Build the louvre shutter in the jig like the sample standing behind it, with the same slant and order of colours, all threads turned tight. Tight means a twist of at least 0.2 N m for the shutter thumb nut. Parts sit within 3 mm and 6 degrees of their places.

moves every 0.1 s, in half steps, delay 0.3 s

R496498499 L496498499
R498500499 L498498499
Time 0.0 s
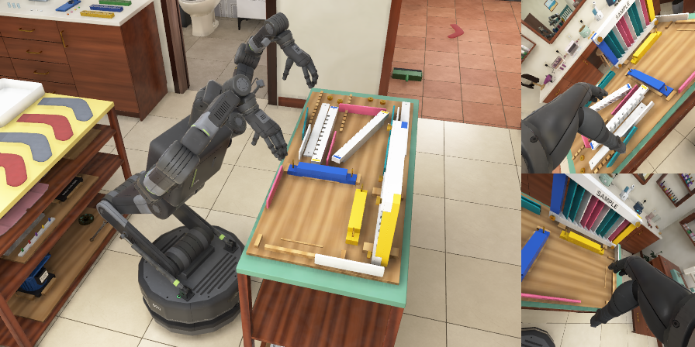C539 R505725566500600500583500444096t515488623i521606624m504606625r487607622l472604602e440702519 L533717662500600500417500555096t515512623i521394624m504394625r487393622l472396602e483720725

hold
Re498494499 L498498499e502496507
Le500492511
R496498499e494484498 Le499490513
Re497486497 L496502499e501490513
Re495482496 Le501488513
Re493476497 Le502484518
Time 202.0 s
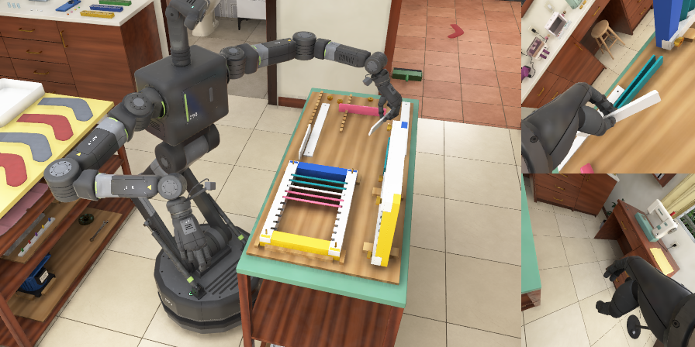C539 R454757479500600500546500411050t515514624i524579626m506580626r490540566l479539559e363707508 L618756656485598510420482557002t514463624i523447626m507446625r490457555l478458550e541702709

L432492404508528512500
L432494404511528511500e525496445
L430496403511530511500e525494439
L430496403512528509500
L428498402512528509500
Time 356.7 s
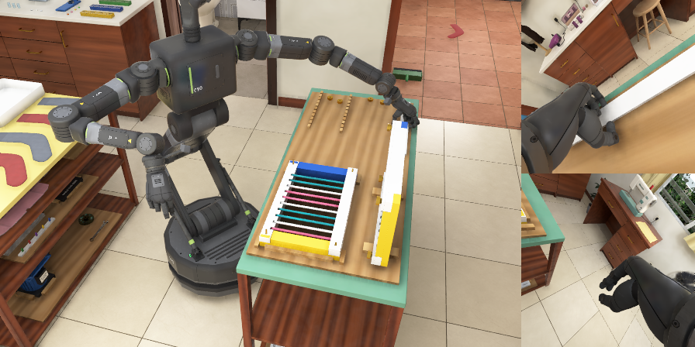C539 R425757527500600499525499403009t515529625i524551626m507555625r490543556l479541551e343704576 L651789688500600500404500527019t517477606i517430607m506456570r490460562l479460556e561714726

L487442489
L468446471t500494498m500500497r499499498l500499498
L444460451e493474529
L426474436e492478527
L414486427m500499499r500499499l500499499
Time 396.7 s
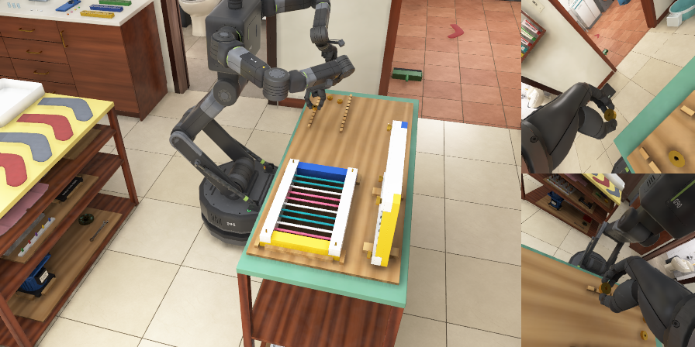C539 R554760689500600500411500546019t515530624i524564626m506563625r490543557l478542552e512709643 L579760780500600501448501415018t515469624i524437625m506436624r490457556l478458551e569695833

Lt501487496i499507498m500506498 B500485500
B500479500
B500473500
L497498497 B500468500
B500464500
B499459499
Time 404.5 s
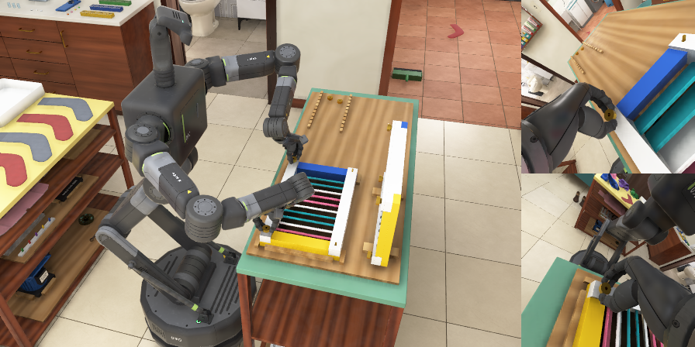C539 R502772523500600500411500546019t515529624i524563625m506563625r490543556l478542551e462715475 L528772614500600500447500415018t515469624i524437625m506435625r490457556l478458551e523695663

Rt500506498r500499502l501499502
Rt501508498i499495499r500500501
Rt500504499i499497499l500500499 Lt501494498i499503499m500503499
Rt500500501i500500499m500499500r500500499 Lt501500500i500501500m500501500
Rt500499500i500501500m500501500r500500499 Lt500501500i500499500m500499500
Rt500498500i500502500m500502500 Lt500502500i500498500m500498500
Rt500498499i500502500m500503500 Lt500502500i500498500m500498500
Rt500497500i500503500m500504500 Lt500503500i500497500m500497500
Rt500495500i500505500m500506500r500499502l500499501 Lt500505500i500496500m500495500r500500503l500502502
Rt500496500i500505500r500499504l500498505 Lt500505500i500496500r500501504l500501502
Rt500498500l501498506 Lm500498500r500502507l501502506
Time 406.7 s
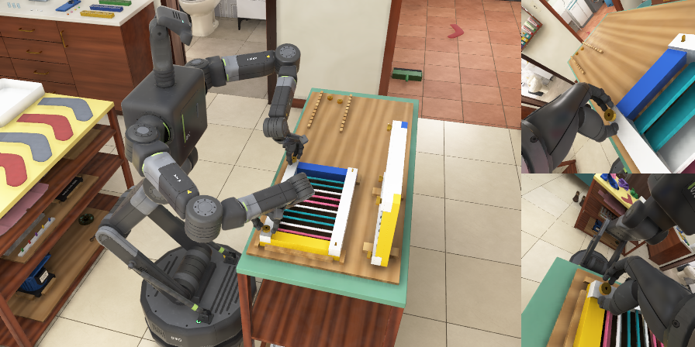C539 R502772523500600500412500547031t515524624i524570625m506570625r491540566l479539559e462715475 L528772613500600500447500415031t515476624i524431625m506430625r490459566l479461559e523695663

R497498501500516500500t500501500i499500500m500499500 L499498502500516500500t500497500m500504500
R499498502500522500500t501511497i499496499m500495498r500500498l500500499 L499498502500522500500t500497500i499500500m500504500
R497500501500554500500t502520493i498492497m500491496r500500497l501500497e466496476 L497498501500554500500t500495499i499503499m500502499r500500499e492480527
R498500499500590500500t503521493i499491497m500490496 L497498501500590500500t501484495i498508497m500506497r500500497l500500498
R498498499500612500500t502516495i499492498m500491497r500500497 L497498501498612499500t501479493i499512497m500509496e469470576
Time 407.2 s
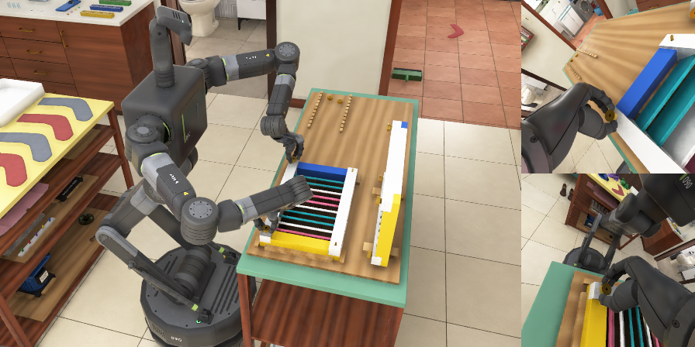C539 R501772522500600500419500558021t515528625i524564625m506565626r491540567l479539560e459715473 L528772614500600500437500422020t515472624i524437626m506436625r490459566l479461560e522694665

R497498501501618498500t502517494i499491497m499490496r500500497l500500497 L497498501498618499500t501483494i499509497m500507497r500500497l501500497e455490607
R497498501501620498500t502519494m499489496 L498498499498620499500t501482494i499510497m500508497r500500497l501499497e438518630
R498498499501616498500t503521493i498489497r499500497 L499498502500616500500t501481494r500500497
R500498500500608500500i498490497r499500497l500501498 L499496502499608497500i498510497r500500497l500500498
R500498500501596498500t503520493l501501498 L500498500499596497500t501482494r500500497l500500498
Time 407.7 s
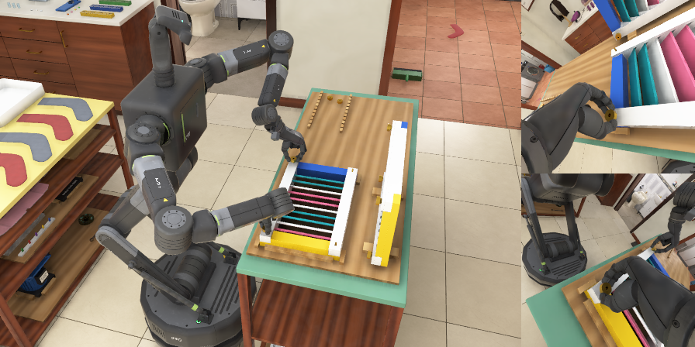C539 R501772522500600500486500599018t515531624i524563625m506564625r491540562l479539556e444714465 L528772614500600500400500493017t516470624i524438625m506436625r490459563l479461557e516689679

R500498500501584498500t501515496i499492498m500492497r500501497l500501498 L500498500500584500500t501484495i498509497l500500498
R500498500501572498500t500511497i499494499m500494498l500501498 L500498500500572500500m500507497r500499497l500499498e477470517
R500498500500560500500e482500497 L501498498500560500500t501485495i498508497l500499498
R501498498500556500500t500511497r500501499l500501499 L499498497500556500500
R501498498500552500500t501510497i499495498m500495498 L498496499499552502500r499499499l500499499e506450479
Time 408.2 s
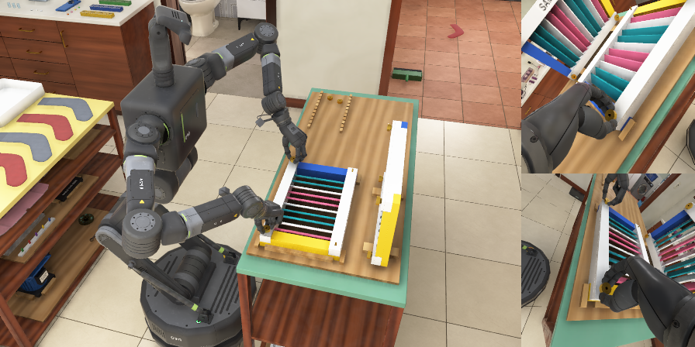C539 R501772523500600499564500577018t516531624i524564625m506564625r490540558l479540552e426711459 L527772614500600501428500570017t515470624i524437625m506436625r490460559l479460553e502690701

R501500498500550500500t501509497r500501499 L500498500500550500500
R501498498500546500500t501508498i499496499r500501499 L500498500498544499500t501483494i499509497r499499499l500499499e503490493
R501498498500544500500t500509498r500502499 L501496498498542499500e501512503
R501498498500542500500t500512497i499494499m500494498 L501498498500542500500e498538516
R501498498500542500500i499494498 L501496498500544500500t501482494i499510497m499508497r500499499
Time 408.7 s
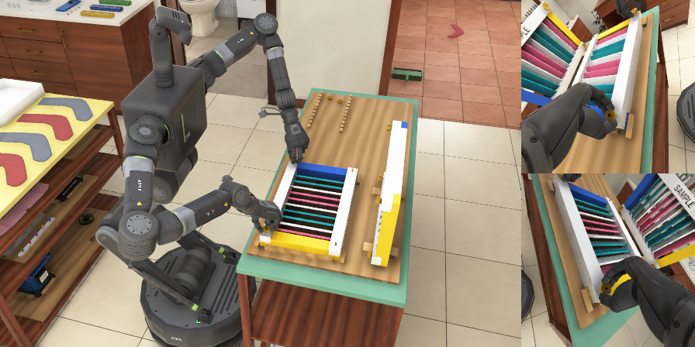C539 R501772523500600500591500540019t515530624i524564625m506564625r490542556l478541551e423712458 L527772614500600501466499594018t516470624i523437625m506436625r490458557l478459551e502680699

R501498498500548500500 L501498498500550500500t501481494e503560516
R501500498500568500500t500510497i499495498m500495498 L501498498500568500500
R501500498500586500500 L501496498500588500500i498509497e525564479
R501500498500604500500 L499496497500606500500
R499498497500612500500t501511497 L499498497500612500500t500483494m500506497
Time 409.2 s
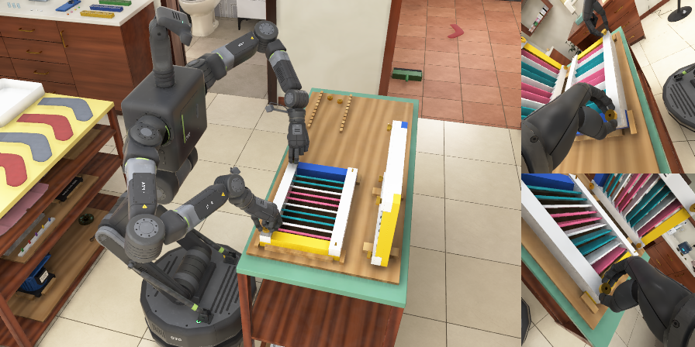C539 R501772523500600500600500503019t515530624i524563625m506564625r490543556l478542551e426716459 L528772614500600500504500600017t516470624i525438625m506437624r490457556l478458551e502688701

R499498497498606499500t501513497e597552560 L499498497500606500500e552512426
R498500499499594502500t501516495i499494498m499493497e594510551 L499496497500594500500
R497500501499584502500t502518495i499493498e600442536 L499496497500586500500
R498498499499590502500t502518494m500492497e606392536 L499496497503592499500
R497498497499600502500i499492498e596392545 L497496497503602499500
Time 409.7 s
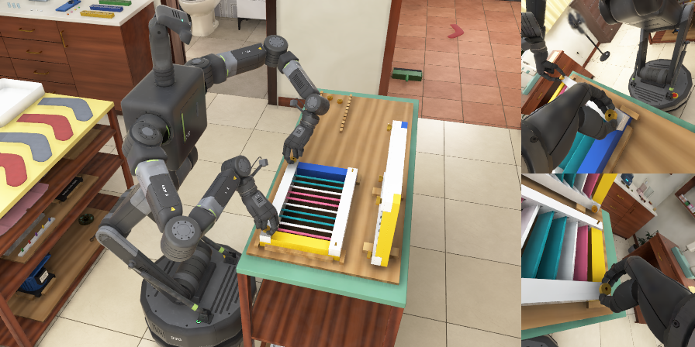C539 R501772523501600500567500426019t515530624i523563625m506564625r490543556l478542551e446728470 L528772614500600499578500562017t516470624i524438625m505437624r490457556l478458551e511698690

R498498495499580502500t503517495e563428537 L497496497503580499500
R497498497499542502500 L497496497502542501500t500482494m500507497
hold
Rt503516495i499494498m499492497
R497498497t503512497i499496499m499494498
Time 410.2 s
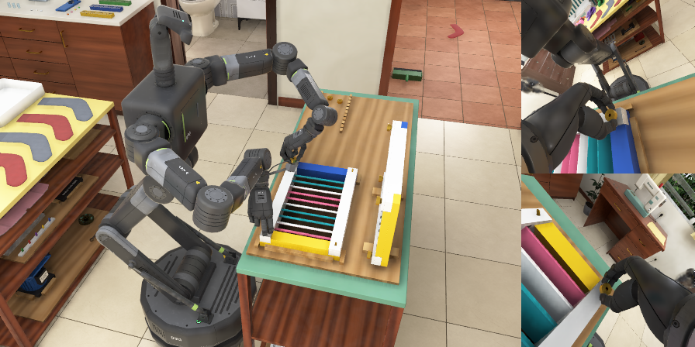C539 R502772523501600499503499400018t514530624i524562625m507564625r490543556l478542551e467710479 L528772614500600499600500496017t516470623i524437625m505437624r490457556l478458551e520698673

Rt502510497i499497499m499495498
Rt502509498m500496499 Lt499484495i498509497m500506498
R496498499500496500500t500504499i500498499m500498499e502488501 L496496499501498498500t499493498i499504499m500503499
R496498499500490500500t499500500i501500500m501500500e501480498 L496496499501490498500t500501500i500499500m500499500
R496498499500458500500t500499500i500501500m500501500e489472485 L498496499501458498500
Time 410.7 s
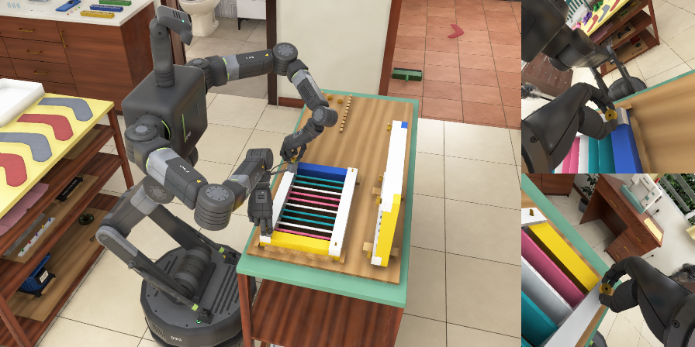C539 R502772523500600499501499400019t515530624i524563625m506563625r490543556l478542551e468709480 L528772614499600500600501494017t516470623i524437625m506437624r490457556l478458551e520698672

R499498497502418501500t500499500i500502500m500502500 L498498499501416498500t500501500i500498500m500498500
R496498499500388500500t500499500i500503500m500503500e443462448 L497498501500388500500t500502500i500498500m500498500e461502586
R496498499500380500500t499498500i500503500m500504500 L497498501500380500500m500498500
R496498499500376500500t499498499e403464435 L497498501500378500500i500499500m500499500e443492589
R498498499500378500500m500501500 L497498501500378500500t500501500i500498500m500499500r500501502l500501501
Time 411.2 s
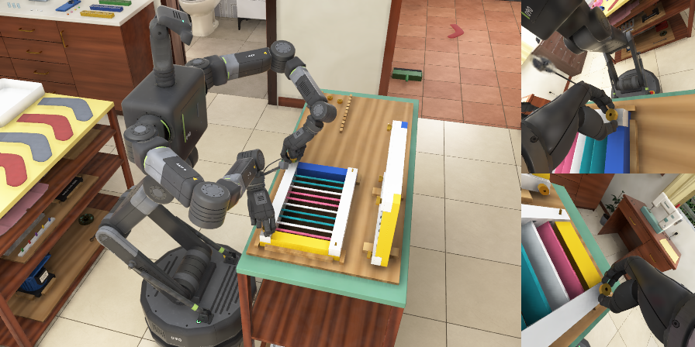C539 R502772522500600500537500407023t516527625i524565625m506565625r490543556l478542551e466705477 L528772614501600500595499532022t516472624i525434625m506435624r490457556l478458551e518699678

R497496501501388498500t500499500i500501500r500498502l500499501 L497496501499390502500m500499500e446480569
R497498501501406498500r500499504l500499503 L497498501498408499500t499501500r500502506l501502505e458472548
R500498500501418498500i500501500r500498507 L498498499500420500500i499499500m501499501r500501504l501501504
R501498498502426501500m500501500l501499505e448476485 L498498499500428500500m501499501
R501498498502434501500r500500504 L498498499500434500500r500500502l501502503
